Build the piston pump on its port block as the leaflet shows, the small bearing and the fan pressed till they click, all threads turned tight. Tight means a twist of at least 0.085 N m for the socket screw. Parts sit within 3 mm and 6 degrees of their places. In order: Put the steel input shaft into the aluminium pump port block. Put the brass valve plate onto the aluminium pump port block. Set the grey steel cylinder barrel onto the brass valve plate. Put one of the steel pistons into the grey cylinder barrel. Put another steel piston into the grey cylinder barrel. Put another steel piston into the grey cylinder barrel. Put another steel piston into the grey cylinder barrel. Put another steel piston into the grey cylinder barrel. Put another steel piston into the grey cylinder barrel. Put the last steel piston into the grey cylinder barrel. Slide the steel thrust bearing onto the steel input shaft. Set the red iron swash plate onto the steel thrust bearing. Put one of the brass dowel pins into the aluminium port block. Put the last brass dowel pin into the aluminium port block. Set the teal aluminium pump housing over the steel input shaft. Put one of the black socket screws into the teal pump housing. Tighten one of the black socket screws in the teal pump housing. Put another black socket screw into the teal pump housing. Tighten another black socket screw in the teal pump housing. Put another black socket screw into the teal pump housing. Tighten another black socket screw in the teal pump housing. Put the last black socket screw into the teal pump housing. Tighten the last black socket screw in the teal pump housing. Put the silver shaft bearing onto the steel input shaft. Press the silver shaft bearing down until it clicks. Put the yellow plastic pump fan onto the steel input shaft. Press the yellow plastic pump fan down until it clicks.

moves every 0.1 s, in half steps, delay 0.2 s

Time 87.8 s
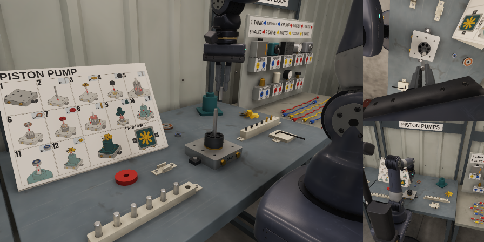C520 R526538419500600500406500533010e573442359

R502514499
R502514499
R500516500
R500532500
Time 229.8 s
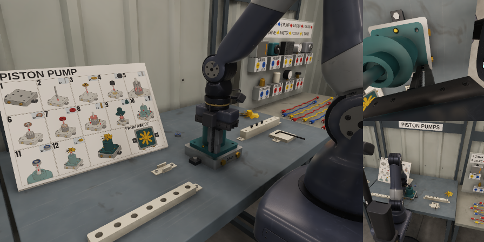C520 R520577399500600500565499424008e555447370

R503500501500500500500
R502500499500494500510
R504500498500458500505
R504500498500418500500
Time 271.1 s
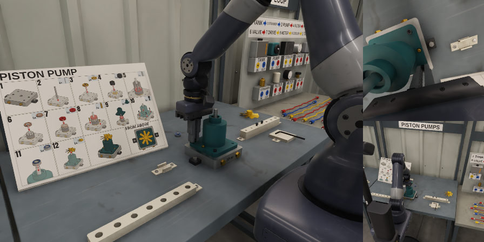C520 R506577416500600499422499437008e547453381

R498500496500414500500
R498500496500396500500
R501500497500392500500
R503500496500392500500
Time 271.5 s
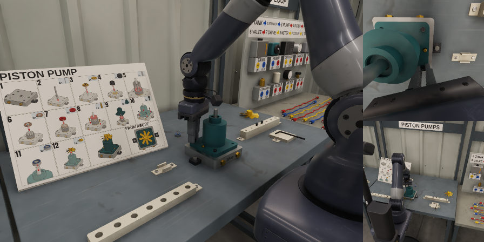C520 R506577416500600499465499406013e546453380

R502498495501392502500
R502498495501392502500
R504498496500406500487
R503500501500482500500
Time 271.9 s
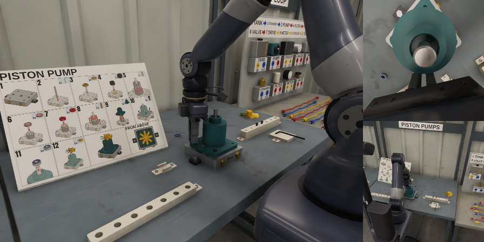C520 R506577415500600499545499411013e546453380

R499500503500564500500
R500500504500602500500
R502498504500608500500
R502498504500608500500
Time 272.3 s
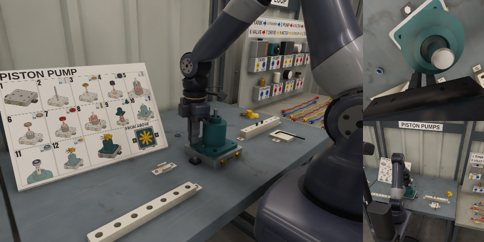C520 R506577415500600499521499402010e546453380

R502498504500608500500
R504498503500610500500
R504498503500594500505
R503498501500518500500
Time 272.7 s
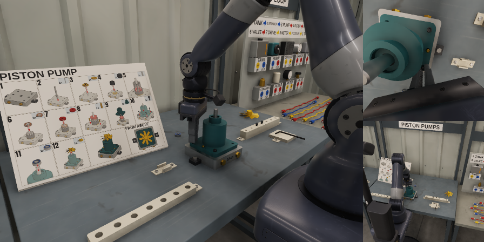C520 R506577416500600499442499418008e546453380

R501498497500436500500
R500498496500398500500
R500500496500392500500
R500500496500392500500
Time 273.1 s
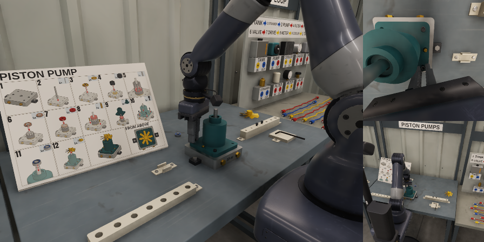C520 R506577416500600499455499411013e546453380

R502500495500392500500
R504498496500392500500
R504498498500406500487
R502500499500482500500
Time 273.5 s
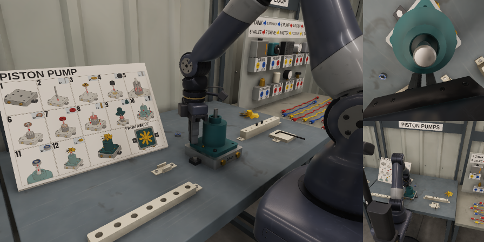C520 R506577415501600499535499406013e546453380

R501500502500564500500
R499500503500602500500
R500500504500608500500
R502500504500608500500
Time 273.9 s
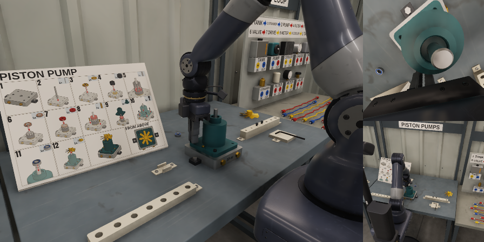C520 R506577415501600499530499405009e546453380

R502500504500608500500
R502500504500610500500
R504500503500592500510
R503500501500516500505
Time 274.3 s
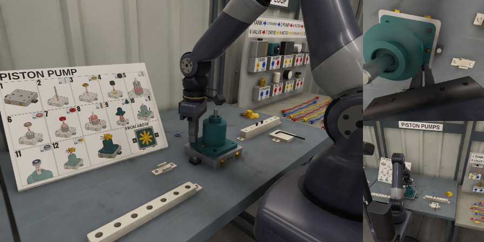C520 R506577416501600499442499418008e546453380

R499500498500436500500
R498498496500398500500
R500498496501392502500
R502498495501392502500
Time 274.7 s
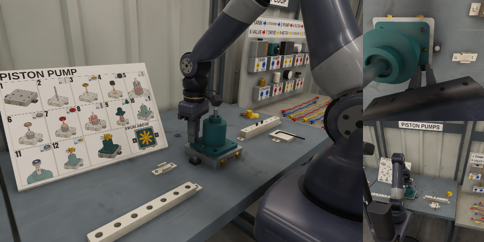C520 R506577416501600499465499406013e546453380

R502500495500392500500
R503500496500392500500
R504498498500406500486
R502498499500482500500
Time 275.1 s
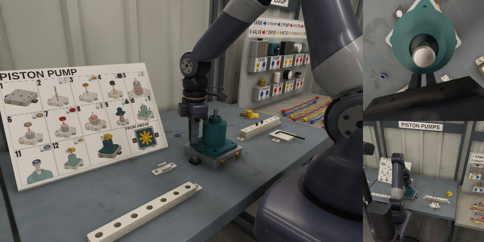C520 R506577415500600499535499406013e546453380

R501500502500564500500
R500500504500602500500
R500500504500608500500
R502498504500608500500
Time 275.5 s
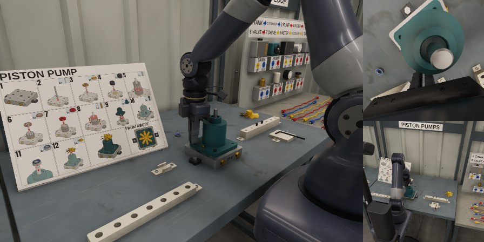C520 R506577415500600499530499405008e546453380

R502498504500606500500
R504498503500608500500
R504498503500594500510
R503498501500518500505
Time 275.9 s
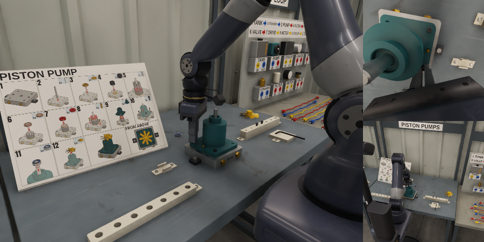C520 R506577416500600499451499413008e546453380

R499498498500436500500
R498500496500398500500
R500500496500390500500
R502500495500392500500
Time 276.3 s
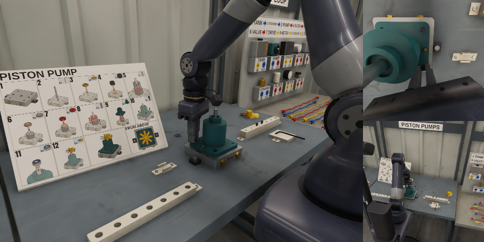C520 R506577416500600499465499406013e546453380

R502498495500392500500
R503498496500392500500
R504500498500406500486
R502500499500482500500
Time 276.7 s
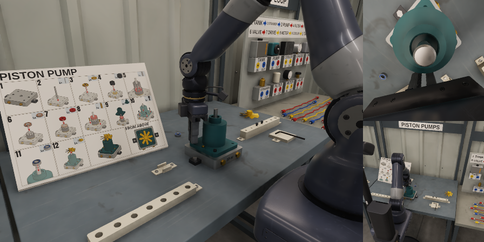C520 R506577415501600499535499407013e546453380

R501500502500564500500
R500498504501602502500
R500498504501610502500
R502498504500608500500
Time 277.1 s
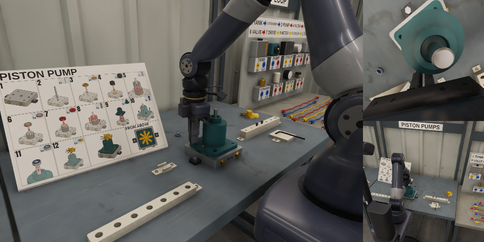C520 R506577415501600499531499405008e546453380

R502498504500608500500
R504498503500608500500
R504498503500602500500
R504498503500564500500
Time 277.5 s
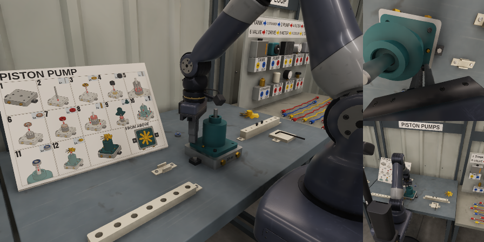C520 R506577416500600499443500418008e546453380

R503498501500522500500
hold
R502498499500500500500
hold
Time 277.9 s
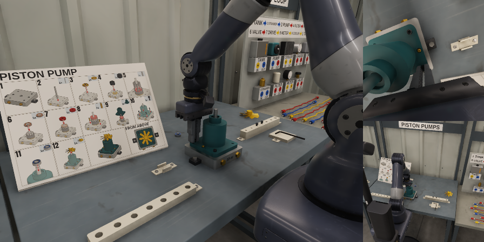C520 R506577416500600499422500438008e546453381

R502498499500492500510
R499498498500454500505
R499498498500414500500
R500500496500396500500
R500500496500392500500
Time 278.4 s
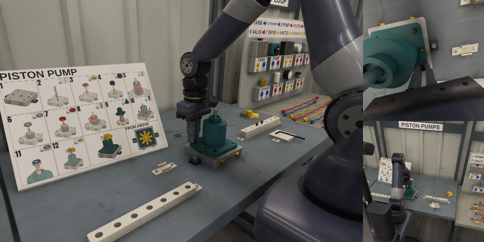C520 R506577416501600499439500421013e546453380

R503498496500392500500
R503498496500392500500
R503500496500392500500
R503500496500406500487
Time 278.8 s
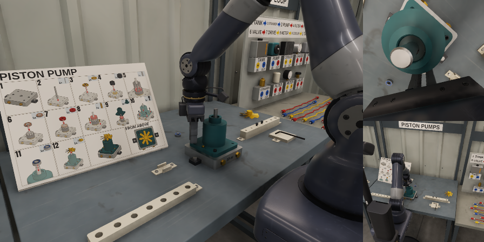C520 R506577415501600499515499401013e546453380

R502498499500482500500
R499498503500564500500
R500498504500602500500
R500498504501610502500
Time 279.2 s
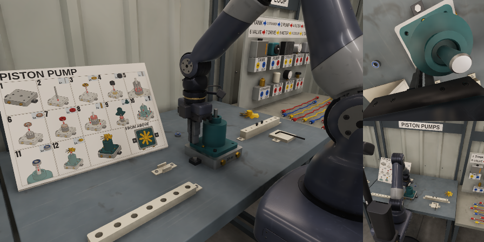C520 R506577415501600499540499408009e546453380

R502498504501608502500
R502498504500608500500
R504498503500608500500
R504498503500594500510
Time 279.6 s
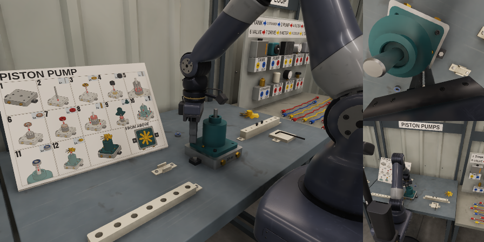C520 R506577416501600499461499408008e546453380

R503498501500518500505
R499498498500436500500
R500498496500398500500
R500500496500392500500
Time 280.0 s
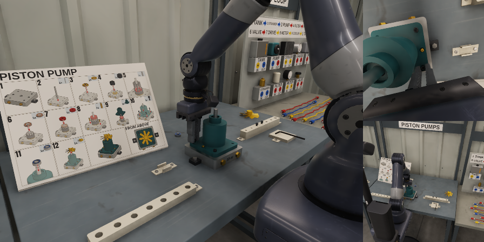C520 R506577416501600499447500415013e546453380

R502500495500392500500
R502500495500392500500
R503498496500394500500
R504498498500406500486
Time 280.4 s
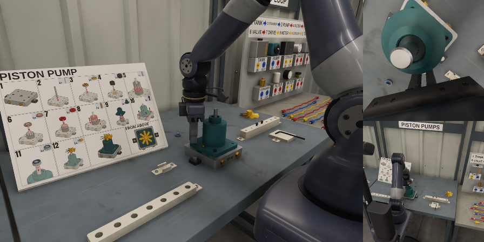C520 R506577415501600499516499401013e546453380

R502500499500480500500
R501500502500564500500
R500500504500602500500
R500500504501610502500
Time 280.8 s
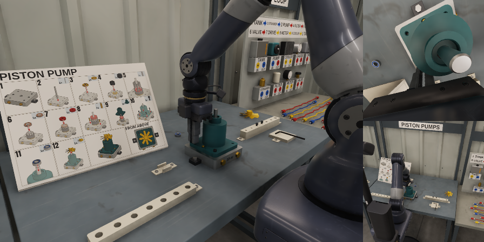C520 R506577415501600499549499413009e546453380

R502500504501610502500
R502500504500610500500
R504500503500608500500
R504500503500594500510
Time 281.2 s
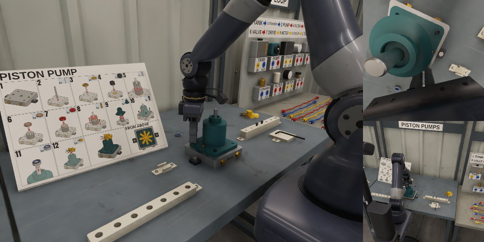C520 R506577416500600499470500405008e546453380

R503500501500518500505
R499498498500436500500
R498498496500398500500
R500498496500392500500
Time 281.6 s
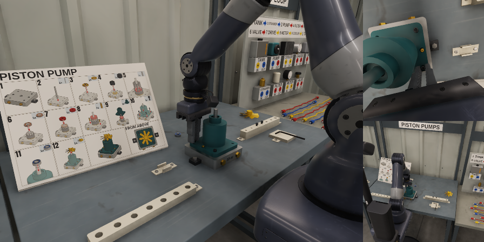C520 R506577416501600499447500415013e546453380

R502500495500392500500
R502500495500392500500
R503500496500390500500
R504498498500406500487
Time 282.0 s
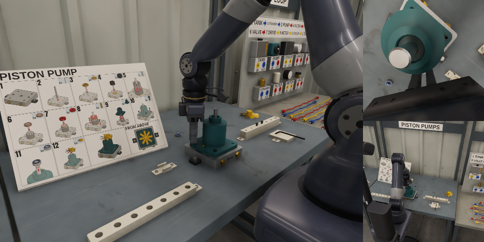C520 R506577415501600499525499403013e546453380

R502498499500484500500
R501498502500564500500
R500500504500600500500
R500498504501608502500
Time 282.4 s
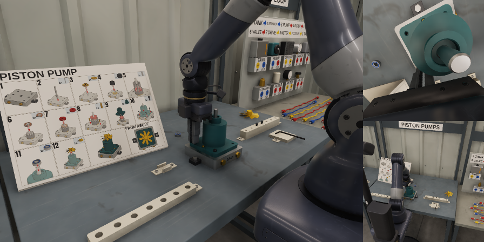C520 R506577415501600499549499413008e546453380

R502498504501608502500
R502498504500610500500
R504498503500608500500
R504498503500592500510
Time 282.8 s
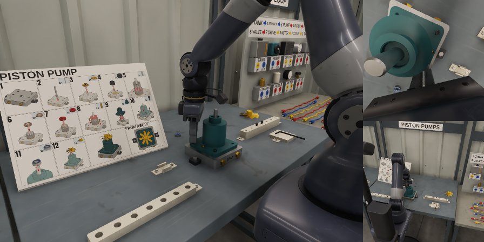C520 R506577416501600499460500408008e546453380

R503498501500518500505
R499498498500438500500
R498500496500398500500
R500500496500392500500
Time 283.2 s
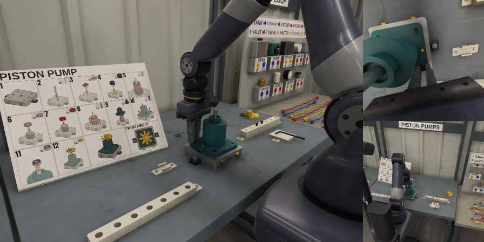C520 R506577416501600499446500416013e546453380

R502500495500392500500
R502498495500390500500
R503498496500390500500
R504500498500406500487
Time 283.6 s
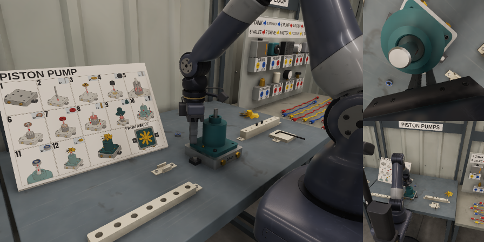C520 R506577415501600499515499401013e546453380

R502500499500482500500
R501500502500564500500
R500498504501602502500
R500498504501608502500
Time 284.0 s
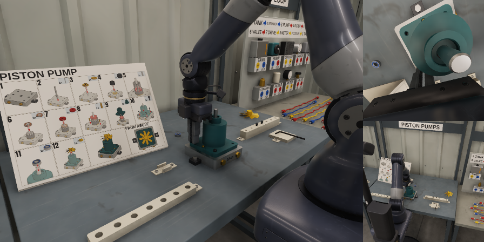C520 R506577415501600499548499412009e546453380

R502498504500608500500
R502498504500608500500
R504498503500608500500
R504498503500594500510
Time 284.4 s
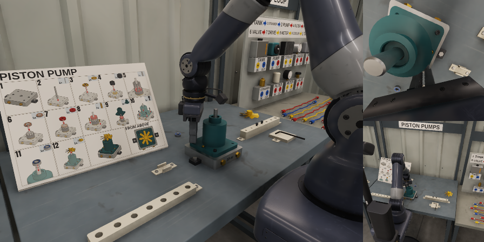C520 R506577416501600499470500405009e546453380

R503498501500518500505
R501498497500436500500
R500500496500398500500
R500500496500392500500
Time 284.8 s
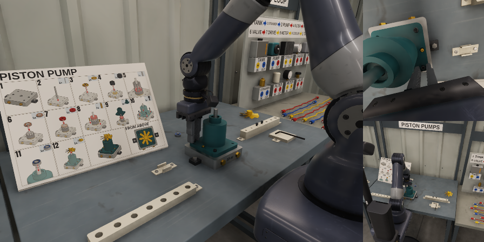C520 R506577416501600499439500421014e546453380

R500500496500392500500
R502498495500390500500
R503498496500390500500
R504500498500406500486
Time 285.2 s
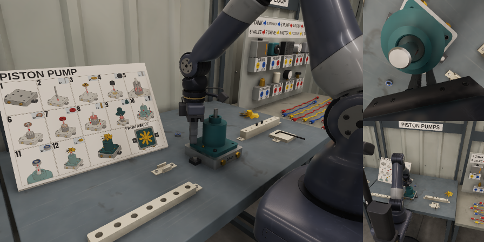C520 R506577415501600499525499403013e546453380

R502500499500482500500
R499498503500564500500
R500498504500602500500
R500498504501610502500
